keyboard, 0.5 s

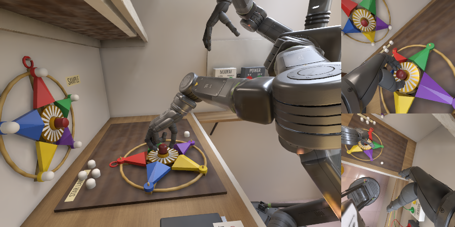R 216 -61 740, 40 91 -7, -89 40 23, 96, tips 15 -12 123, 21 106 124, 4 106 125, -13 107 122, -28 104 102. L -37 280 503, 0 100 0, 100 0 5, 38, tips 15 -20 124, 23 -73 126, 6 -73 125, -10 -40 66, -21 -39 59. Base. Camera 1211, -1 31 95, 100 4 0

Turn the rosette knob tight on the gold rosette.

R> a1 w1 L> a1 w1 q20 x1
